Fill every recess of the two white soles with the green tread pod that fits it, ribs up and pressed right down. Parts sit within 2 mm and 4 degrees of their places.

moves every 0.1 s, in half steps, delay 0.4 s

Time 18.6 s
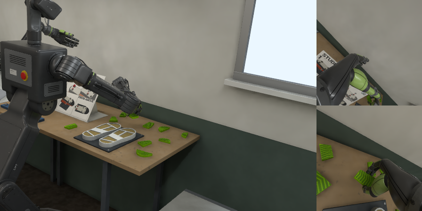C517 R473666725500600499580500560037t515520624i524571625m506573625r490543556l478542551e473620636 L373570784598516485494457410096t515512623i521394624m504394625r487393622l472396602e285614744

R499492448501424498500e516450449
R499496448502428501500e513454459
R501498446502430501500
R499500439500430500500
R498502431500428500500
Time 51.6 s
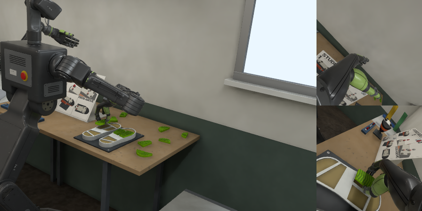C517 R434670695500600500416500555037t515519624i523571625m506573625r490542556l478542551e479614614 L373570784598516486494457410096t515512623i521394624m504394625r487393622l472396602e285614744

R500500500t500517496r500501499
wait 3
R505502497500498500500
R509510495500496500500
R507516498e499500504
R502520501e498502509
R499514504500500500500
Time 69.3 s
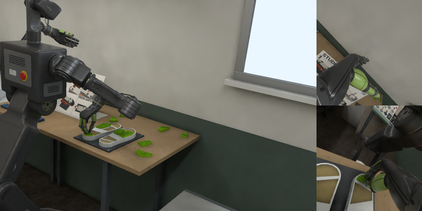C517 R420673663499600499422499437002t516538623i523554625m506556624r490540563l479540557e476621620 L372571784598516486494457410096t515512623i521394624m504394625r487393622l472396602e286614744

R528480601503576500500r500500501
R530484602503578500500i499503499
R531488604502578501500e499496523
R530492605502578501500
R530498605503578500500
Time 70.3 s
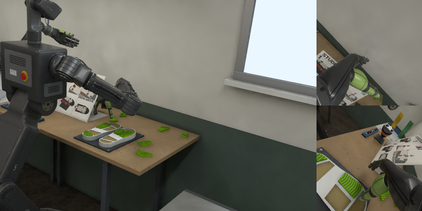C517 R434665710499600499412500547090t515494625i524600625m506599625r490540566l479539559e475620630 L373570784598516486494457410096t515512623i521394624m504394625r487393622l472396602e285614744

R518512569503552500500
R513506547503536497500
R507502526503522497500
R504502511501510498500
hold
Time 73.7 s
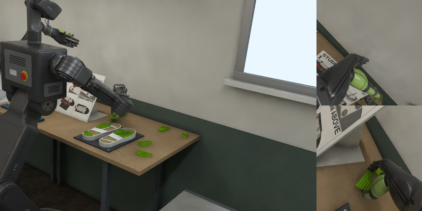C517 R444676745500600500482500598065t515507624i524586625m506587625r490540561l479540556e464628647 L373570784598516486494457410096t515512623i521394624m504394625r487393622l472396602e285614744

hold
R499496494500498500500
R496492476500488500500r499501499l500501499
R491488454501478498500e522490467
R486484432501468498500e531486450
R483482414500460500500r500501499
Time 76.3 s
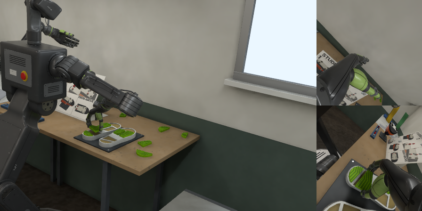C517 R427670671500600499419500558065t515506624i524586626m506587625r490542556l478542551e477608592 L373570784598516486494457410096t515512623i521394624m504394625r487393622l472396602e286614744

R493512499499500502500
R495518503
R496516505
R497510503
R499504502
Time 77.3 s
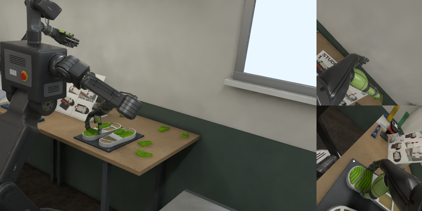C517 R426675672499600498419500558065t516506624i524586626m506587625r490543556l478542551e477612593 L373570784598516486494457410096t515512623i521394624m504394625r487393622l472396602e285614744

Rt499500500i500499500m500499500
R501498498t500498500i500502500m500502500
R500494497t500497500i500505500m500505500
R498480499t500495500i500507500m500507500r500499502l500499502
R498470499r500497503l500499504
R500478497r500498506l500499503
Rr500499504l501499505
hold
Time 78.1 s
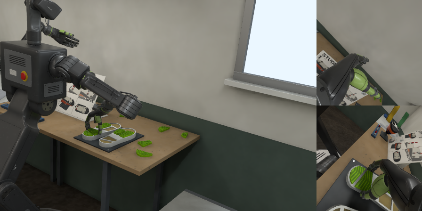C517 R426674672499600498419500558070t515503624i524589626m507589625r490543556l478542551e477612593 L373570784598516486494457410096t515512623i521394624m504394625r487393622l472396602e286614744

Rt500501500r500500502l501499504
Rt500506500i500495500m499494500r500500505
R501496496t500512500i500489500m499488500r500500504
R503494490501500498500t500512500i500489500m500488500
R506496487t500512500i500489500m500488500
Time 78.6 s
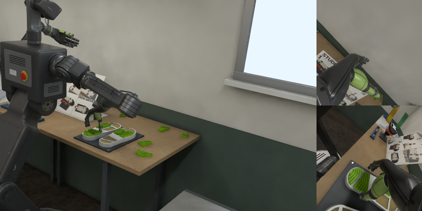C517 R426670672499600498419500558080t515499624i524594626m507594625r490541562l479540557e477610593 L373570784598516486494457410096t515512623i521394624m504394625r487393622l472396602e285614744

R506500487503500500500t500511500i500489500m500488500
R505500488t500510500i500488500m500488500
R503500490501500498500t500509500i500487500m500488500
R501502493t500509500i500486500m500488500
R499506494t500510500i500488500m500488500
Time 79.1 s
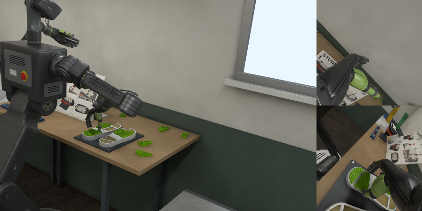C517 R427670670499600499419500558054t515512624i524581626m506581625r490540566l479539559e477608591 L373570784598516486494457410096t515512623i521394624m504394625r487393622l472396602e285614744

R500510497t500511500m500495500
R500512500t500503499i499497499
R499510502t501508498i499494498m500495498r500500499l500500499
R497508503t501515495i498491497m500489496r500500497l500500497
Rt502525490i498488495m499486494
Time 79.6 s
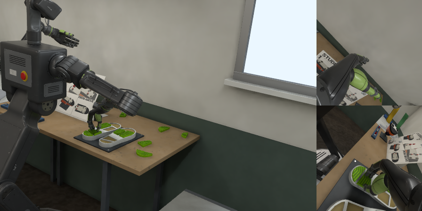C517 R428671668500600500419500558019t515527625i524561626m506561626r490540566l479539559e477607589 L373570784598516486494457410096t515512623i521394624m504394625r487393622l472396602e285614744

Rt502523490i498490496m499490495r500500497l501501497
Rt502513495i499495498m499496498r500500497l501501498
Rt502509497i499497499m500498499r500500497l501501498
R498500499502500501500t500486504i501512502m501514504r500501503l500499504
R494492516506500502500t500473504i503525503m501526504
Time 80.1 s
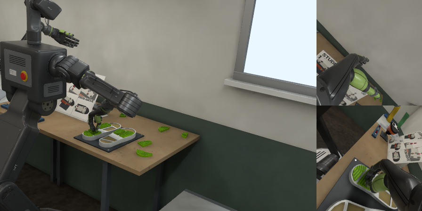C517 R427673669500600500419500558000t516542621i523551623m506550622r490540563l479539557e477608590 L373570784598516486494457410096t515512623i521394624m504394625r487393622l472396602e286614744

R491482536512502502500t500468503i503534502m501531503
R488466558517506504500t500457500i500539501m500538501r500500502e504512527
R488450574523508506500i498531499m500529500
R494440583528512507500t500482499m500521499r500499501
R501432584529518509500t500493499
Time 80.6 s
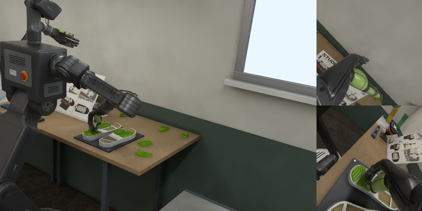C517 R427673671499600502419498558014t516533624i524561625m506562625r490541564l479539558e477609591 L373570784598516486494457410096t515512623i521394624m504394625r487393622l472396602e286614744

R513426581526526509500i500501500
R530424574524534512500
R554428563520544514500
R573436547514552514500
R592452527507560516500
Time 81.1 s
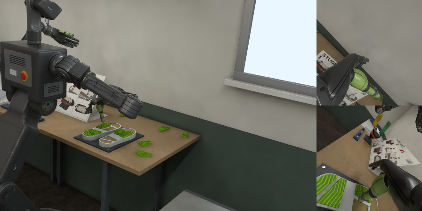C517 R425659692495597524426481564096t515491624i523604625m507604625r490540566l479539560e478613599 L373570784598516486494457410096t515512623i521394624m504394625r487393622l472396602e285614744

R606470507502566517500
R609492484495570519500
R608508467491572521500
R599520452488572521500
R594530440485570521500
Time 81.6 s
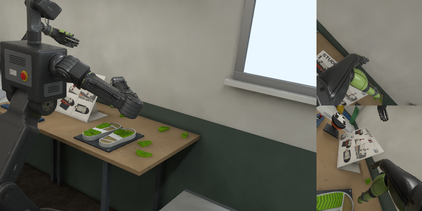C517 R443641709499592540463463585096t516490624i523603625m507605625r490540566l479539560e478613598 L373570784598516486494457410096t515512623i521394624m504394625r487393622l472396602e285614744

R584538430485570521500
R575544422485570521500
R567546416483570520500
R560546409483570520500
R549548403485572518500
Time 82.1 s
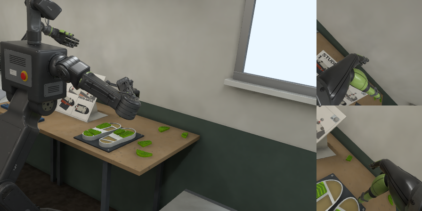C517 R471644699504595530532471590096t516490624i523603625m507605625r490540566l479539560e475609587 L373570784598516486494457410096t515512623i521394624m504394625r487393622l472396602e285614744

R542548399484574516500
R533544395484574513500e499476486
R525542391485576511500e500472487
R518540388485578508500
R511534390486576504500
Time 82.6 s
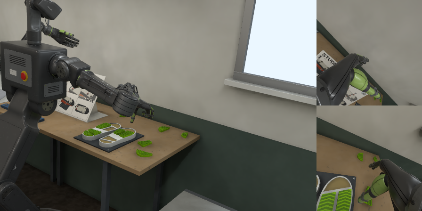C517 R489657675499599516586492551096t516490624i523603625m507605625r490540566l479539560e473603578 L373570784598516486494457410096t515512623i521394624m504394625r487393622l472396602e285614744

R502524403489566501500
R497516422490554500500
R495510446492538501500
R495506465494522501500
R495502481496510499500
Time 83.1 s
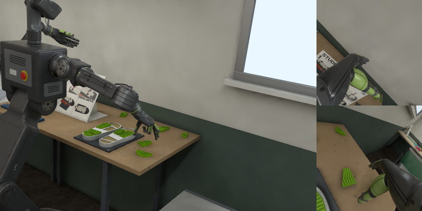C517 R496667647498600506598503482096t516490624i523603625m507605625r490540566l479539560e473596575 L373570784598516486494457410096t515512623i521394624m504394625r487393622l472396602e285614744

R495500493497504500500
hold
R498498499
hold
hold
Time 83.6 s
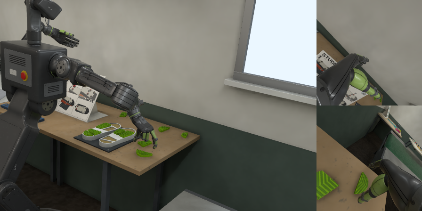C517 R496670634501600501588500452096t516490624i523603625m507605625r490540566l479539560e472595574 L373570784598516486494457410096t515512623i521394624m504394625r487393622l472396602e285614744

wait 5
R493522502
R490544502
R493550502
R497544500
R498532499
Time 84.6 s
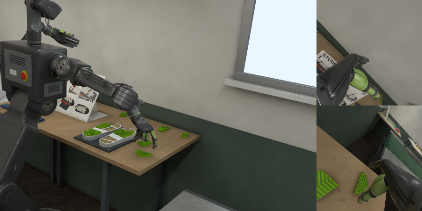C517 R496671634500600500588500452096t516490624i523603625m507605625r490540566l479539560e472596574 L373570784598516486494457410096t515512623i521394624m504394625r487393622l472396602e285614744

R498520499
hold
R497504497
hold
Rm500499501
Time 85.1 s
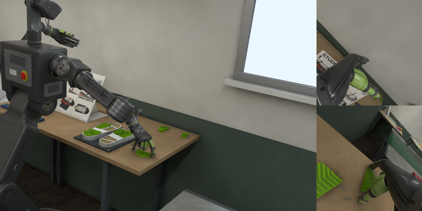C517 R494682635500600500588500452096t516490624i523603625m506605625r490540566l479539560e468609574 L373570784598516486494457410096t515512623i521394624m504394625r487393622l472396602e285614744

Rt499508501i500495500m500493501
R498498499t499515501i500489500m500487500
R498496499i500494500
R498496499t500509500i500506498m500488500
Rt501503501i500502501m500502501
R498496499t501509502i500497502m500500501r500500497l500500498
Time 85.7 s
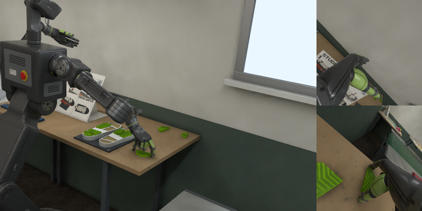C517 R494683634501600500588499452093t515493624i523599626m507604625r490540566l479539560e468610575 L373570784598516486494457410096t515512623i521394624m504394625r487393622l472396602e285614744

R498492499t501518500i500489502m500492500l501500497
R498476499i500488500r500500497
R498456499r500500497l501501497
R498444499m500494499
R497442497i499491501r500500497l500500498
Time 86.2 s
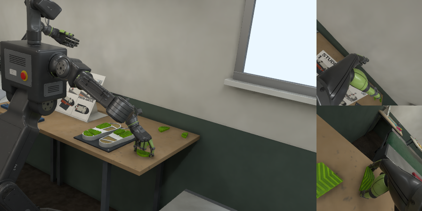C517 R494682634500600500588500452077t515505626i524599626m507594626r490540564l479539558e468609574 L373570784598516486494457410096t515512623i521394624m504394625r487393622l472396602e285614744

R498462499r499500497l500500498
hold
Rr500501497l500501498
hold
R496498502
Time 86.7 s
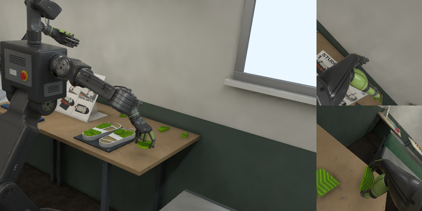C517 R494670634500600500588500452073t515506625i524597625m506590625r491540560l479540555e471599574 L373570784598516486494457410096t515512623i521394624m504394625r487393622l472396602e285614744

R489492519500490500500m500495500r499501499l500501499
R481488542500476500500
R473484561500456500500
R468484573501438498500r500502499l500501499
R467486571501426498500
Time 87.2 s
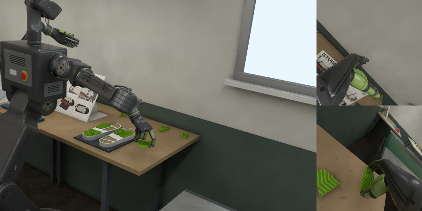C517 R494670635500600500588500453073t515506625i524597625m506590625r490541557l479540552e471599574 L373570784598516486494457410096t515512623i521394624m504394625r487393622l472396602e285614744

R469490565500420500500
R474492556501418498500
R478494552501418498500
R479498547500416500500
R481498544500416500500
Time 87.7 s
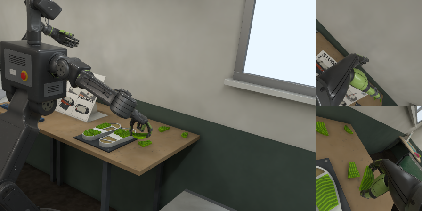C517 R487666653500600500600500504073t515506625i524597625m506590625r490543556l478542551e471605577 L373570784598516486494457410096t515512623i521394624m504394625r487393622l472396602e285614744

R482500540503418500500t501517499i498489501m500493500
R482502537503418500500
R484502531500426500500
R487502528500432500500
R491500526502434501500
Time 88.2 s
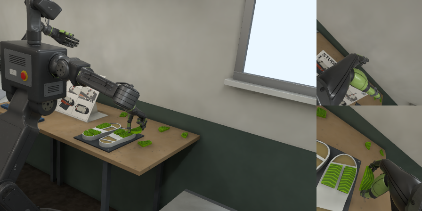C517 R481666667500600499567501575073t515506625i524597625m506590625r490543556l478542551e474596576 L373570784598516486494457410096t515512623i521394624m504394625r487393622l472396602e285614744

R490500525503436500500
R490502525501436498500
R490504525498430499500
R485504527500420500500
R484504528503418500500
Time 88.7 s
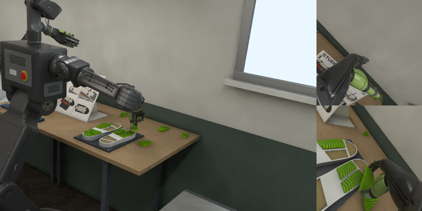C517 R478667676500600499505501600072t515506625i523596625m506590625r490543556l478542551e475597579 L373570784598516486494457410096t515512623i521394624m504394625r487393622l472396602e285614744

R485504527501418498500
R488504524500428500500
R490502518500444500500
R492500509500460497500
R495498506500476497500
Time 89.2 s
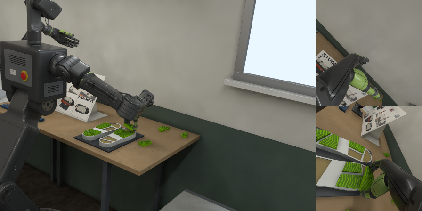C517 R475669684500600500438500578072t515506625i523596625m506590625r490543556l478542551e476612592 L373570784598516486494457410096t515512623i521394624m504394625r487393622l472396602e285614744

R497500503500488500500
hold
R500498497
hold
Rt500517499m501494499
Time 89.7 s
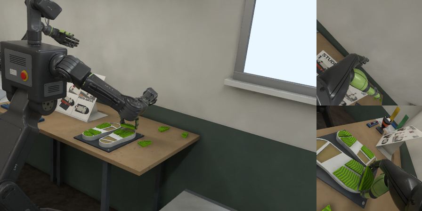C517 R473670688500600500411500546072t515506625i523596625m506590625r490543556l478542551e477618608 L373570784598516486494457410096t515512623i521394624m504394625r487393622l472396602e285614744

hold
R500498500
R502506501499500502500
R502516504496498502500
R501518506
R499514504500500500500
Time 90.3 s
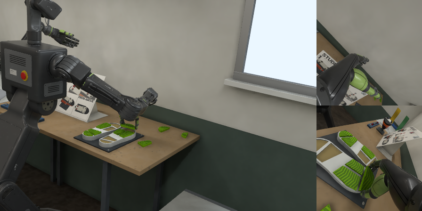C517 R473670688500600500411500546072t515506625i523596625m506590625r490543556l478542551e476619609 L373570784598516486494457410096t515512623i521394624m504394625r487393622l472396602e285614744

R497508503
R496506502
R496506502
R500504500
hold
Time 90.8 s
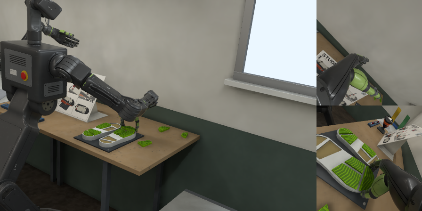C517 R473674689499600499411499545072t515506625i523596625m507590625r490543556l478542551e476620612 L373571784598516486494457410096t515512623i521394624m504394625r487393622l472396602e285614744

hold
R498500499t501513499i500492501m500495500
R498498499t500505500i500497500m500498500
Rt500499500i500501500m500501500
R498494499t500497500i499503500m500503500
R498480499t500496500i499502501m500505500
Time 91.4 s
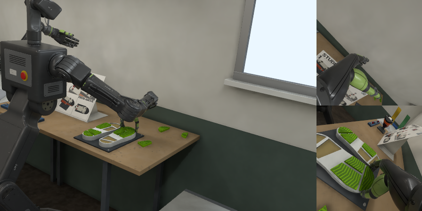C517 R473675690499600499411499545072t515506625i523596625m507590625r490543556l478542551e475621612 L373570784598516486494457410096t515512623i521394624m504394625r487393622l472396602e285614744

R500468497t500491500i500506500m500509500r500499502l500499501
R500476497i501502500m500507500r500498506l501497503
Ri501498500r500498504l501498506
Rr500497504l500499504
Rr500498504l500500502
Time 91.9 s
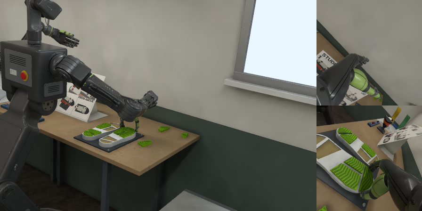C517 R473674690499600499411499545078t515502625i523599625m507593625r490543556l478542551e476621612 L373570784598516486494457410096t515512623i521394624m504394625r487393622l472396602e285614744

R498498499t501505500i500495500m499493501r500500505l501499504
R497496497t501511500i500489500m499487501r500501504l501499504
R495496496501500498500t500511500i500489500m500488501
R495498496t500510500i500490500m500488500
R494500498t500511500i500489500m500488500
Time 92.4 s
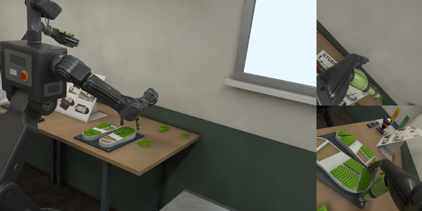C517 R473671690499600499411500545090t514494624i524599626m507599625r490539562l478540556e476620612 L373570784598516486494457410096t515512623i521394624m504394625r487393622l472396602e285614744

R494500498501500498500t500510500i500489500m500488500
Rt500509500i500489500m500487500
R497502497t500509500i500488500m500494500
R498504499t500509500i500494500m500494500
R498510499t500500499m500498499
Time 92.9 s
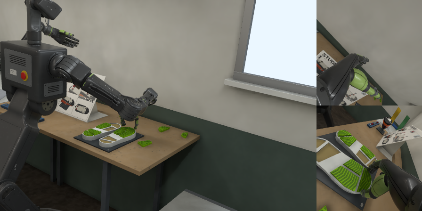C517 R472671690499600499411500545058t515509625i524583626m506581626r490540566l479539560e476620611 L373570784598516486494457410096t515512623i521394624m504394625r487393622l472396602e285614744

R501512498t500507498i499495499m500493498r500500499l500500499
R501512498t501516496i499490498m500490497r500500497l500500497
R506510499t502525493i498486496m499488496l501500497
Rt502518495r500500497l501501497
Rt499490503i501505501m500508502r500500502l500500502
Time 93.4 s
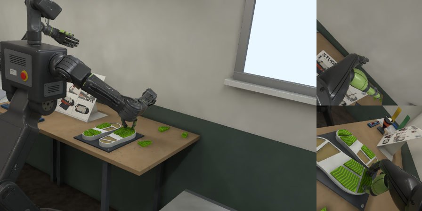C517 R472672690500600500411500545032t515522625i524569626m506569626r490540566l479539560e476620611 L373570784598516486494457410096t515512623i521394624m504394625r487393622l472396602e285614744

Rt498483506i502512504m501511504r500500502l500500502
Ri502515504
R500502497t499485503i502518503m501509502r500500501l500500501
R506490499500508500500t499475501i501525501m500518500
R513476503501520498500t500475500i501526499
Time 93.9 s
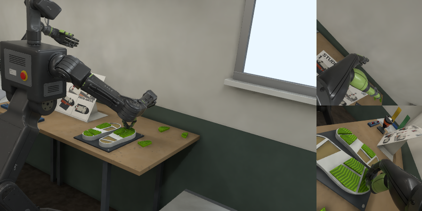C517 R472674690499600500411500545001t517541620i522557622m505558622r490540563l479539557e475621611 L373571784598516486494457410096t515512623i521394624m504394625r487393622l472396602e285614744

R529470511503540500500t500488500i499511499m500508500e509480476
R543476517504558501500t500501500i499497500m500500501
R550482521506570499500i499491500m500498500
R553486523506576499500t500504500i500493500
R555486525506578502500t500502500
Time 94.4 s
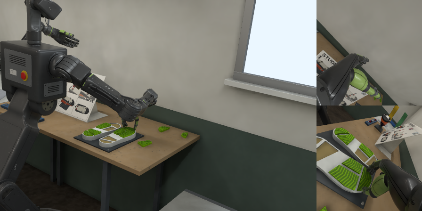C517 R474671691500600500414500551057t515512625i524586626m506581625r490540566l479539559e476620610 L373571784598516486494457410096t515512623i521394624m504394625r487393622l472396602e285614744

R555488525506578502500
R555490525507578501500
R555490525509578502500
R555492525507578504500
R553496523506578505500
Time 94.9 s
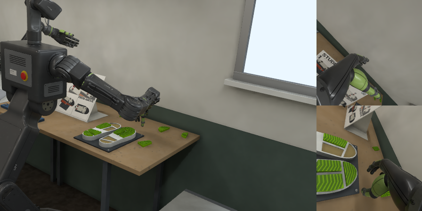C517 R488666697501600503464497593053t515512625i524581625m506581625r490540566l479539559e477616603 L373570784598516486494457410096t515512623i521394624m504394625r487393622l472396602e285614744

R555498525506578505500
R555502525506578505500
R555504525506578505500
R555506525506578505500
R555506525505578507500
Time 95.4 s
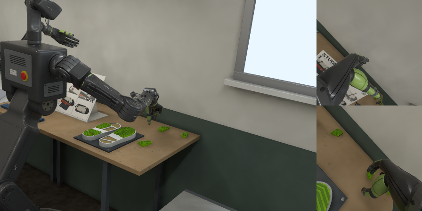C517 R503665704502600508537492593053t515513625i524581625m506581625r490540566l479539559e476618604 L373570784598516486494457410096t515512623i521394624m504394625r487393622l472396602e285614744

R552508525506578508500
R552510525506578508500
R552512525505576509500
R543510520504566508500
R533508517503552505500
